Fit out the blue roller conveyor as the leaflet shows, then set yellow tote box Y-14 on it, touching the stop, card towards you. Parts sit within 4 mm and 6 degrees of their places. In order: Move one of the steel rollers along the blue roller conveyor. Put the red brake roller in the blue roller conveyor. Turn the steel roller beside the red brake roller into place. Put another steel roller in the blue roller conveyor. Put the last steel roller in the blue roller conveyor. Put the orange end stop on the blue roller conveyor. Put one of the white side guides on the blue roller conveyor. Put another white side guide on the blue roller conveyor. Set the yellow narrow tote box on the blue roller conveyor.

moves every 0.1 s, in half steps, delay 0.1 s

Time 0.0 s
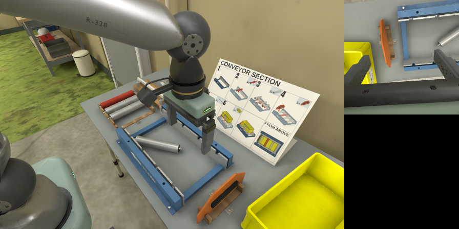C540 R503582329500600500441500581110e418496313

hold
B500505500
B500518500
B499531500
B499537499
B500530499
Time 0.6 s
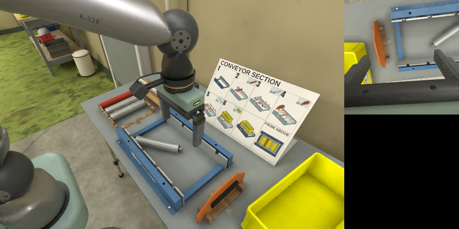C540 R499582335500600500441500581110e414496318

B500515500
hold
hold
hold
hold
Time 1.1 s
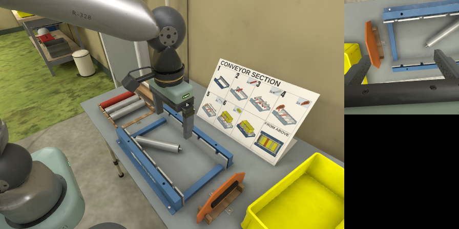C540 R494582341500600500441500581110e409496325

hold
R494514513500506500497
R489532528500514500490
R484550542500524500500
R479564551500530500493
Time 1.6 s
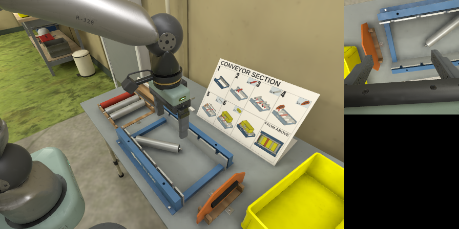C540 R493585344500600500445500584100e410496325

R474572557500532500500
R474574561500534500493
R474574561500536500500
R473576559500536500493
R473576559502534499500
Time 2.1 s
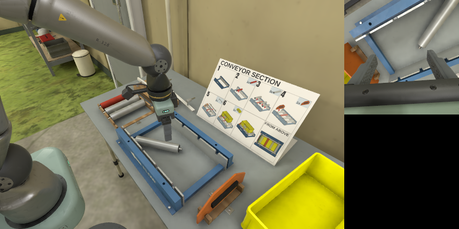C540 R486605360500600499474500597086e415498331

R474574561502534499493
R474574561500536500500
R474574561500536500494
R473576559502534499500
R474576557502532499495
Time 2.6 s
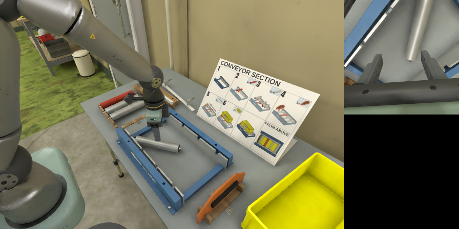C540 R479626376500600499508501600066e424503344

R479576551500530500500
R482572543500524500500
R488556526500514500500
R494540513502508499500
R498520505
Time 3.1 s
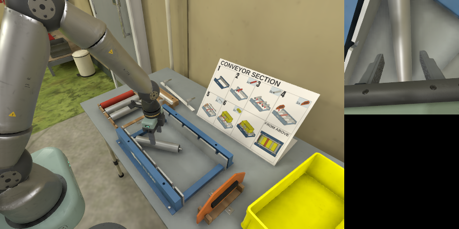C540 R473646389500600499532501595061e431512359

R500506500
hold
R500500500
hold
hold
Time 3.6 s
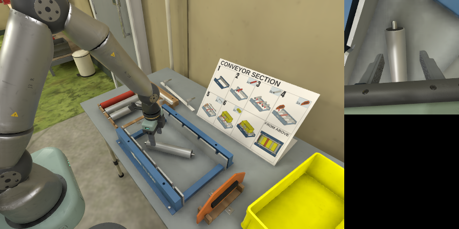C540 R473648389500600500533500594061e432514360

R500512494500502500497
R498528488500504500494
R496542489
R496548491500502500500
R498542494
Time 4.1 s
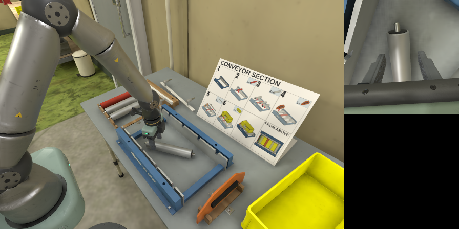C540 R473655387500600500535500594055e435516362

R499530498
R501516502
hold
hold
R499500498500500500470
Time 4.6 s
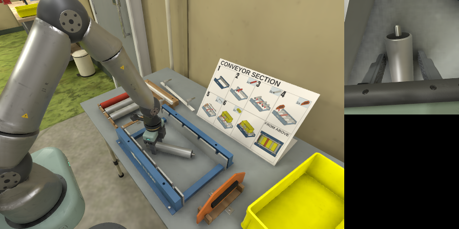C540 R473660387500600500535500594055e439521364

hold
R500500500
hold
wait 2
R500482500
R500460500
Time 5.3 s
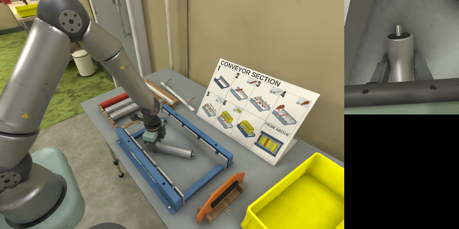C540 R473660387500600500535500594037e439521364

R503434497
R510418492
R530420478499496498500
R550436462499490498500
R564462448500488500500
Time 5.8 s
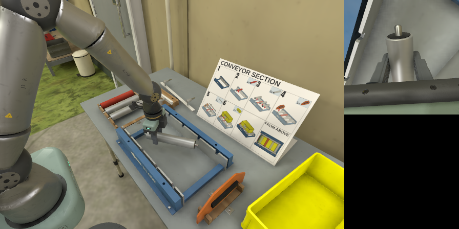C540 R477642383500600501533499594037e431511356

R570482442500488500500
R574500440499488498500
R571516444499488498500
R559538452499490498500
R543552467499492498500
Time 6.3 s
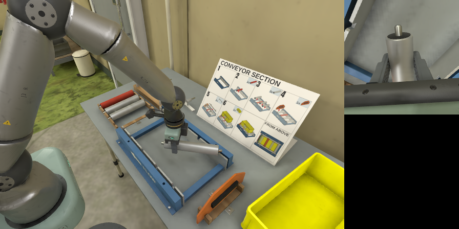C540 R496641368499600501522500598037e440513347

R522548483
R505538496
R499524498
hold
hold
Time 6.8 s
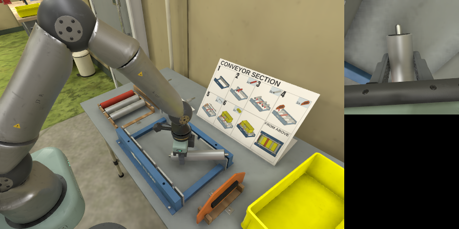C540 R500651364501600500519500598038e449519347

hold
R481492505501500515500
R456484508501500525500
R436482511503500535500
R428486514501500538500
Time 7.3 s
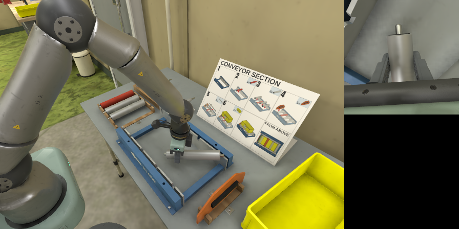C540 R493649366488599501519502598037e449519346

R452502508501500525500
R479518506500500511500
R496518501
R500506500
hold
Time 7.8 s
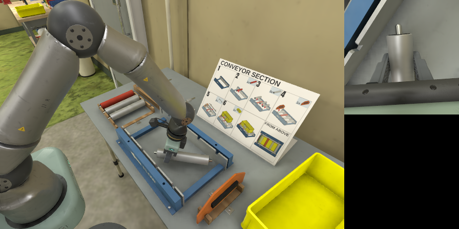C540 R485652367471596501519504598037e453522346

hold
R502510499500500494500
R502522499498500490500
R500530500
R500530500
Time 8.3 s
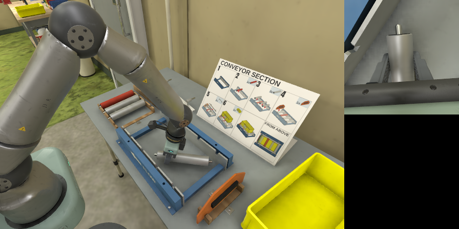C540 R485654367474597501519504598037e453523347

R501526497
R502518499
R500510500
R498504501500500500500
hold
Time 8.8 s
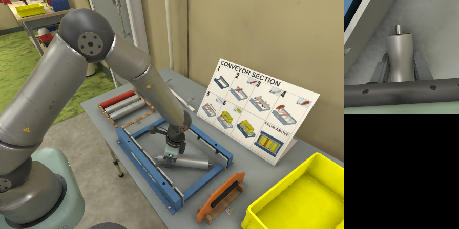C540 R485660367476597501519504598037e456526348

hold
R498506501498500501523
hold
hold
hold
hold
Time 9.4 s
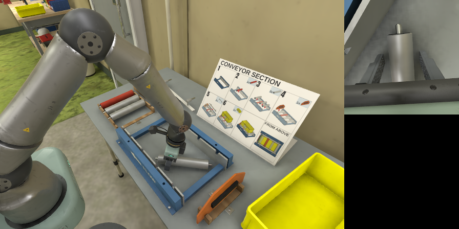C540 R485660367476597501519504598060e456526348

hold
R496486501
R495462504
R486444518500496500500
R474442538499492498500
R459456562499486496500
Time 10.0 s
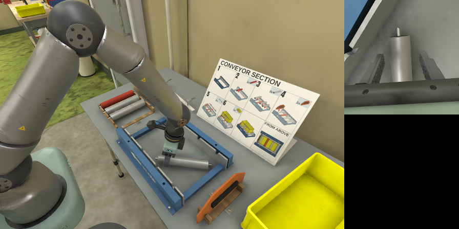C540 R484654368476597501519504598060e451521347

R450476577500482496500
R444488583500482496500
R442490586500482496497
R443492588500480496497
R442494586502480495500
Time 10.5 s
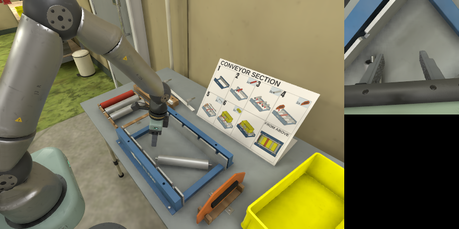C540 R472646387480598498505503600060e439516356

R442496586502482493500
R442496586502482493500
R442496586502480495500
R444494585502480495500e475510535
R442494586502482495500
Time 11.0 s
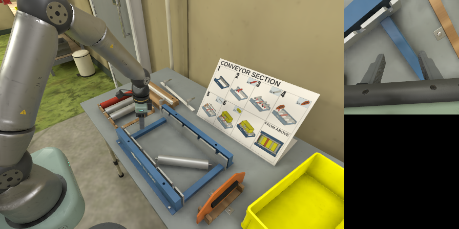C540 R454644413487599496484502599057e429516367

R442494586502482495500
R443494588502480495500
R443496588503480497500
R442496586503482497500
R442496586504482494500
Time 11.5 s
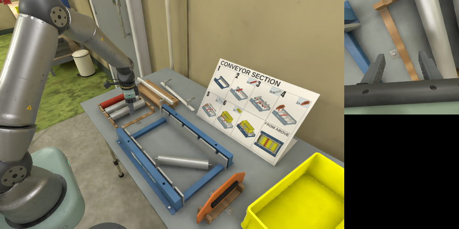C540 R439642437492600495467502594057e421521378

R443494588504480494500
R445496587503480497497
R442498586503482497500
R442500586505482496500
R446506582505482496500
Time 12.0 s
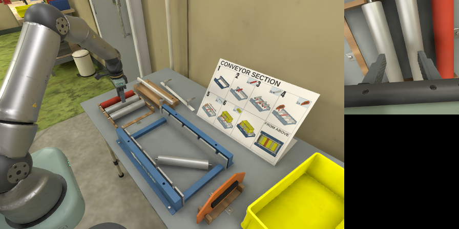C540 R423641460497600497450501587054e412529390

R452512576505484496500
R466522551503488497500
R482526526
R495518510502498499500
hold
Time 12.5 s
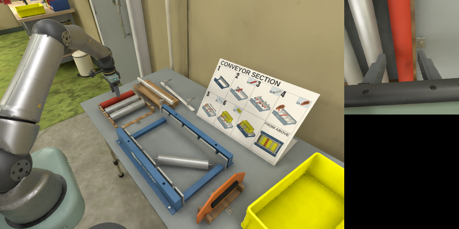C540 R412646477500600499440501580054e406540400

hold
hold
hold
hold
R500514500
R500530500
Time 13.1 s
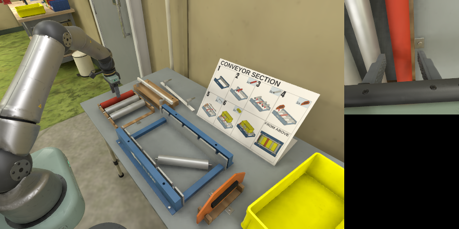C540 R412646477500600500440500580054e406541400

R500542500
R500548500
R500542500
R500530500
R500514500
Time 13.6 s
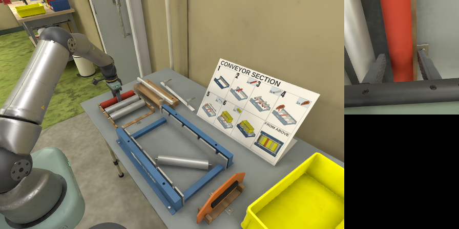C540 R412656477500600500440500580054e406546403

hold
hold
R502500499500500500471
hold
R500500500
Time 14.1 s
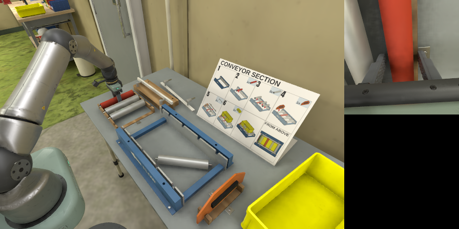C540 R412659477500600500440500580046e407547404

hold
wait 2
R500476500
R501452497
R510426488
R523416470
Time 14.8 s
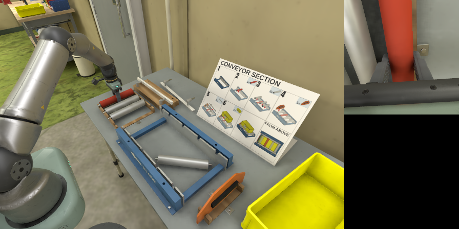C540 R412654477500600500440500580037e406544402

R542426448
R557450429
R564472420
R565482416
R566490413
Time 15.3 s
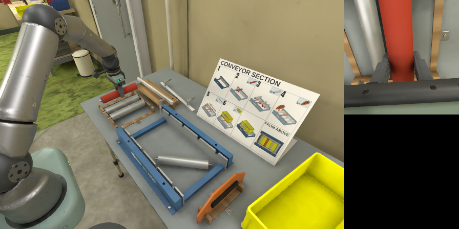C540 R424639462500600500440500580037e412527389

R568494415
R568496415
R566494415
R566494415
R568496415
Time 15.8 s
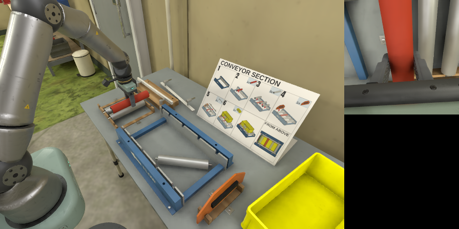C540 R443637438500600500440500580037e420517375

R568496415
R568494415
R566496413e532486449
R566496413
R568498415
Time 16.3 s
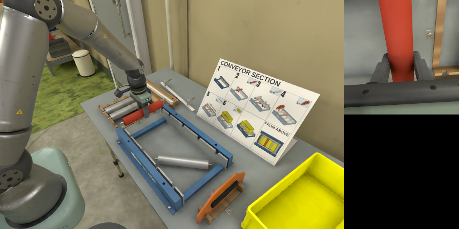C540 R459637417500600500440500580037e428512362

R567500417
R563506418
R557512425
R540520448
R522526474
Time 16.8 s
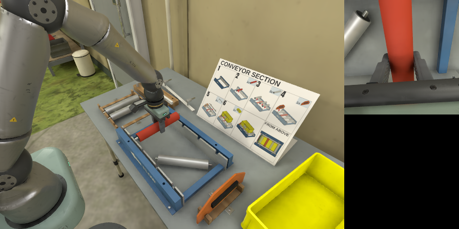C540 R479638392500600500440500580037e436511351

R507516491
hold
hold
hold
R501512502
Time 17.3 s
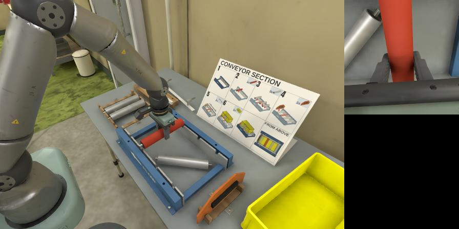C540 R482642389500600500440500580037e439513350

R501524502
R501528502
R499526498
R500524500
R500520500
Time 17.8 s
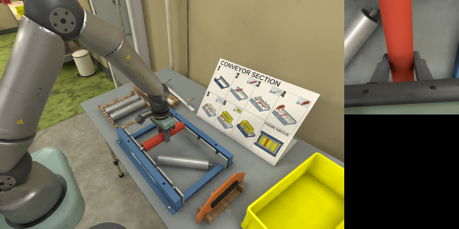C540 R482648389500600500440500580037e442516353

R500510500
hold
hold
hold
R500502500500500500519
hold
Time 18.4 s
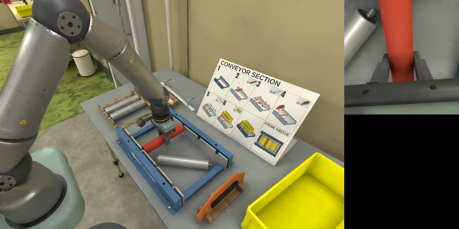C540 R482651389500600500440500580037e444518354

hold
hold
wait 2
R500480500
R501458497500502500500
R510442486500514500500
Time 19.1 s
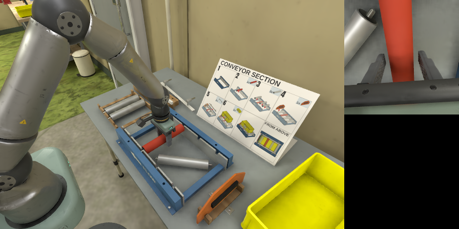C540 R482650389500600500440500580056e443517354

R521440471500530500500
R536458452500546500500
R544482441500558500503
R549498437500562500500
R549506437500562500500
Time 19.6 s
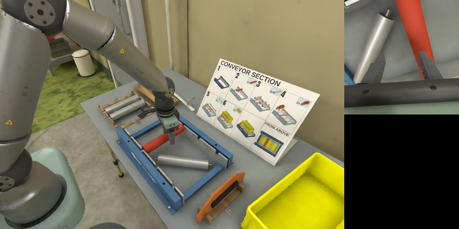C540 R489638379500600500469500595059e438511347

R546522440500560500500
R540538447500552500500
R523542466500532500500
R510536488500512500500
R501522497
